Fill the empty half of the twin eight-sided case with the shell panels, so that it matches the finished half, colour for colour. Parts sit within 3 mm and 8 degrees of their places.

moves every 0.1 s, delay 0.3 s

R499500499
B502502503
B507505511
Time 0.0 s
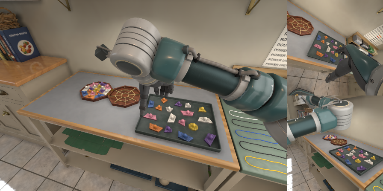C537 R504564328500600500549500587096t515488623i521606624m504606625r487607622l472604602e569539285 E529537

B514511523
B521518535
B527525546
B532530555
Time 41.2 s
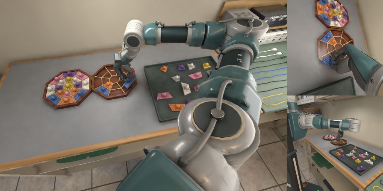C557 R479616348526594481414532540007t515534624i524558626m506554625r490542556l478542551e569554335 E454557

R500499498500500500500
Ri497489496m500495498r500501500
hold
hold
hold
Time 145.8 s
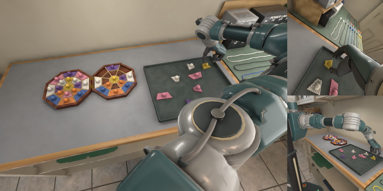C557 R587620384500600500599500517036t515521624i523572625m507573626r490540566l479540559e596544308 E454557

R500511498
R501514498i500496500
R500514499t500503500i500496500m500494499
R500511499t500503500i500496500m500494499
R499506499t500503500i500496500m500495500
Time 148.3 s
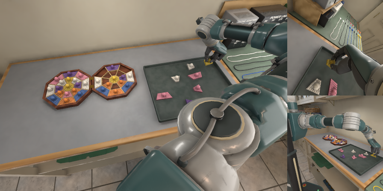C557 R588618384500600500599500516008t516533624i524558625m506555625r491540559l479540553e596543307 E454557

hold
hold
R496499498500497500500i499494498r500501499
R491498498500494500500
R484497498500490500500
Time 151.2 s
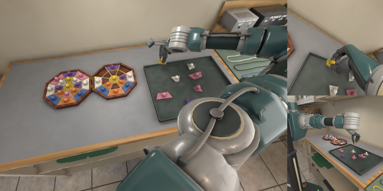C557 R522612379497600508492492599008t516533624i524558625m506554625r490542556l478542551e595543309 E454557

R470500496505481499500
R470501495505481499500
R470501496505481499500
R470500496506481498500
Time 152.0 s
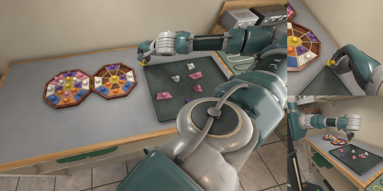C557 R497613376493598519441481579008t515533624i523558625m506554625r490543556l478542551e589546317 E454557

R470502496505481497500
R470502496505481497500
R470502495505481496500
R470501495505481496500t502511497
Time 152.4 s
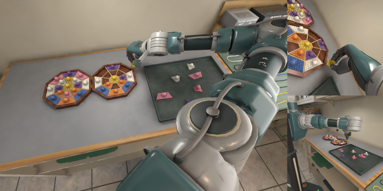C557 R485614375491597524422478558008t515533624i523558625m506554625r490543556l478542551e585548323 E454557

R469501495505481496500
R469502496504482495500
R470502496504482495500t501511497
R474502496503484496500e480505513
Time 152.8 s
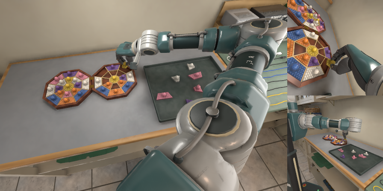C557 R473615374489596527408480534008t516533624i523558625m506554625r490543556l478542551e578552329 E454557

R479501496503486497500e481502511
R484500497502490497500t501512496i499492498m499495498
R489500497501493498500
R494500498501496499500t501513496i498491497m500494498
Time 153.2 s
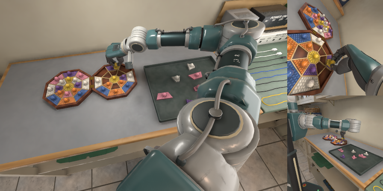C557 R461616373488595529402485510008t516533624i523558625m506554625r490543556l478542551e569556335 E454557

R497499498t501510497i498492497m500496498
hold
R499499498500500500500
Rt501511497
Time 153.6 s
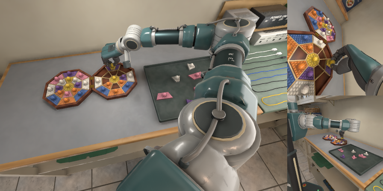C557 R457616373488595530401487501007t516533624i524558625m506554625r490543556l478542551e564556338 E454557

hold
R500501499
R499507498502500498500
R498514497504500497500
R498517497
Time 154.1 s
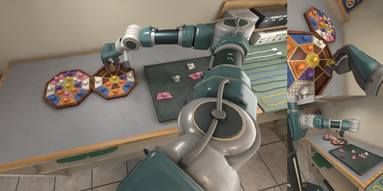C557 R457616373488595530401487501008t515533624i524558625m506553625r490543556l478542551e564556338 E454557

R499515497
R501511498501500500500
R501506497
R501503495500500500500
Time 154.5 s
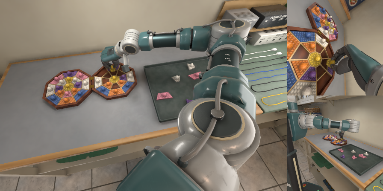C557 R456621372491594533400490500008t515533624i524558625m506553624r490543556l478542551e562558338 E454557

R501501492499500500500
R502500491497500499500
R501500493495500498500
R500501497491500498500
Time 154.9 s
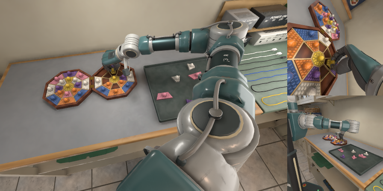C557 R457624372491594533400490500008t515533624i524558625m506553624r490543556l478542551e562559338 E454557

R499502501488500497500
R499503502486500497500t501512496m500497499
R499503502486499497500t501514496i498491497m500496499
R499502502487499497500t501515495i498490496m500495498
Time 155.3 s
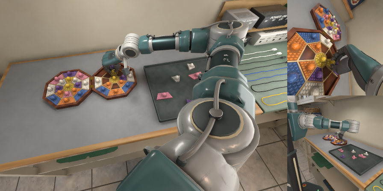C557 R457625370493596527400492501008t515533624i524558625m506553624r490543556l478542551e562559339 E454557

R499502502489500497500t502516495
R499502500493500498500m500494497
hold
R500500498
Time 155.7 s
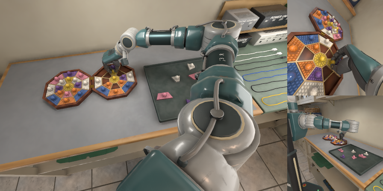C557 R457626371496600508400496501007t515533624i523558625m506554625r490543556l478542551e557559340 E454557

hold
Rt501512496i499492497m500496498
R500499498t500504499i500497499m500499499
R500499499t500499500i500501500m500501500
Rt500499500i499501500
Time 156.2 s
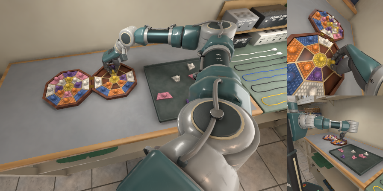C557 R457626371498600501400498502007t516533624i524558625m506553625r490543556l478542551e555560341 E454557

Rt500498500i499502500m500502500
Rt500498500i500502500m500503500
R500498499t500494500i500506500m500509500r500499501l500499501
R501495499t500490500i500511500m500514500r500499502
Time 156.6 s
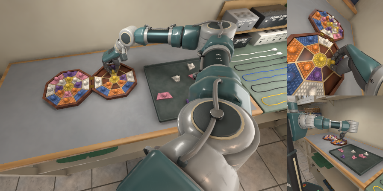C557 R457626371498600501400498502011t516531624i524559625m506554625r490543556l478542551e555560341 E454557

R501492499i500511500m500515500r500499505l501498505
R500488498t500496500i500507500r500499504l500499504
R501484498t500499500m501505501r500499507l500499503
R510481498500497500500l500499504
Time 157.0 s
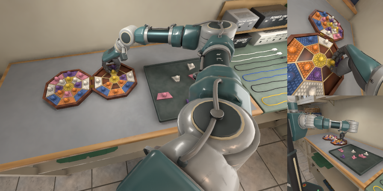C557 R457625371498600501400498502028t515524624i524568625m506565625r490542557l478541552e556560341 E454557

R522482498500494500500r500499505l501499504
R536485497500491500500r500500502l501499503
R546489497500488499500l501500502
R553493496500486499500
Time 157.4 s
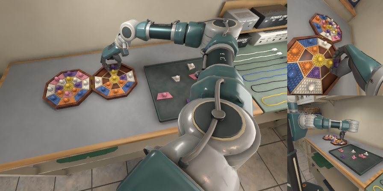C557 R460619371498600502400498499036t515521624i524572625m507573625r490541564l478539557e558558340 E454557

R557495496500484499500
R559497496499484499500
R560497496499484499500
R559498496499484499500
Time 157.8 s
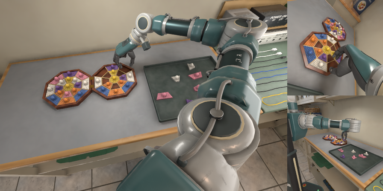C557 R478615370498600502402499482036t515521624i524572625m507573625r490541566l479539560e569555335 E454557

R560499496499483498500
R560500497499483498500
R560502496500484499500
R560503496500484499500e514495486
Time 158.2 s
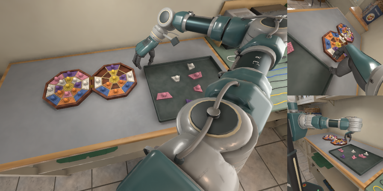C557 R502614369499600501408499460036t515521624i524572625m507573625r490541566l479539560e580550327 E454557

R560504496500484499500e512498489
R560504497500484499500
R560505496500484499500
R560507495500484499500
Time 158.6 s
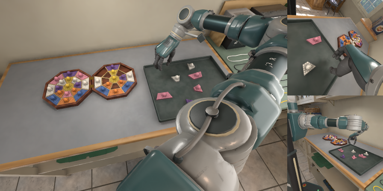C557 R527614368499600500420500440036t515521624i524572625m507573625r490541566l479539560e587546320 E454557

R558507496500484499500
R551506497500486499500
R542505497499488498500
R531504498500492499500
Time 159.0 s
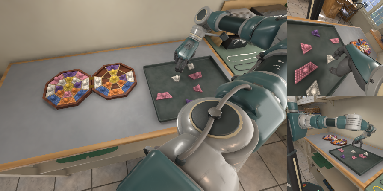C557 R551617367499600500435500424036t515521624i524572625m507573625r490541566l479539560e591545316 E454557

R521503498500494499500
R512501498
R505500499500498499500
R502500499
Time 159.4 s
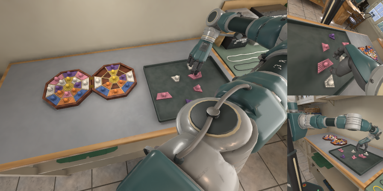C557 R567619366499600500447500415036t515521624i524572625m507573625r490541566l479539560e591544314 E454557

hold
hold
hold
R500505499t500505500i500495500m500495500
R501511499
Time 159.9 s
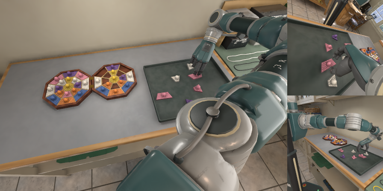C557 R569619366500600500449500414036t515521624i524572625m507573625r490541566l479539560e591544314 E454557

R501515500i500495500m500494500
R500514500t500504500i500495500m500494500
R500510499i500495500m500494500
R500506499t500503500i500495500m500494500
Rt500504500i500495500m500494500
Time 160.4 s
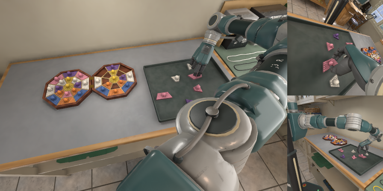C557 R570623366500600500449500414027t515526624i524567625m507568626r490541566l479539560e590545316 E454557

Ri500495500m500494500
Rt499504500i500495500m500494500
Rt499504500i500494500m500494499
Rt500499500i500494500m500499499
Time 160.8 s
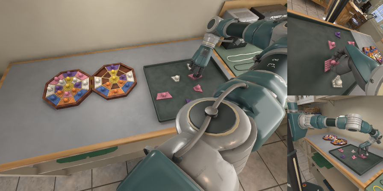C557 R570626366500600500449500414017t516529624i524561626m507561626r490541566l479539560e590545317 E454557

R499499499t500502499i500498499m499497498
Rt501510497i499497498m499495497r500500499l500500499
Rt501516496i499496498m499493498r500500497l500500497
R499498498l501500497
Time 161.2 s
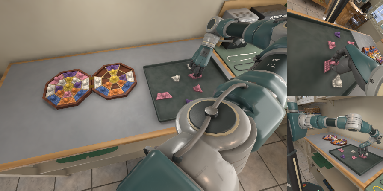C557 R570626366500600500449500414011t515530625i524556626m507557626r490541566l479539560e590545317 E454557

R500497498t501513497i499494498m500494498r500500497
R500495499m500493497r500500497l501501497
R500492499t500511496i498493497
R499487499t500512496r500500497
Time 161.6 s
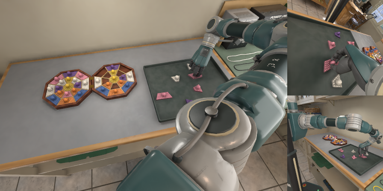C557 R570626366500600500449500414009t516533624i524556626m506556626r490541563l479539557e590545316 E454557

R499483498r500500497l500500498
R499482498
R500483499i499494498r499501497l500500498
R500488499
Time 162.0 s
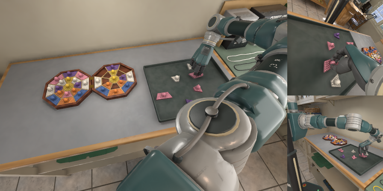C557 R570623366500600500449500414009t515532624i524556625m506556626r491540560l480540555e590545315 E454557

R500493499
R499497499r500501499l500501499
hold
hold
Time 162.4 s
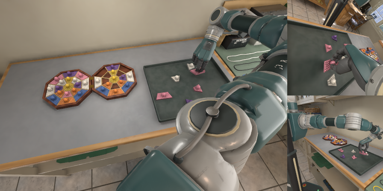C557 R570617366500600500449500414009t515532624i524556625m506556626r490541557l479540552e592544314 E454557

Rt500513496i498494498r500501499l500501499
R499499499t500514496
R492498499500502500500
R484497500500504500500i498493497
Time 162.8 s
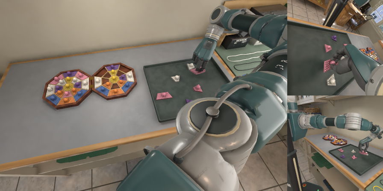C557 R570616366500600500449500414009t515532624i524556625m506556626r490542556l479541551e592544314 E454557

R474496502500507500500
R465495503500509500500t501515495m499492496
R455494504500511500500
R449494505500513500500
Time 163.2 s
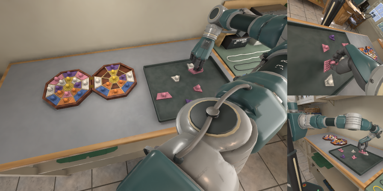C557 R566616367500600500446500416009t515532624i524556625m506556626r490542556l478542551e592544314 E454557

R446494505501514500500t500515495
R446494505502514500500t500516495i499491497
R446495504504514500500m500492496
R445496504506514499500i498491497
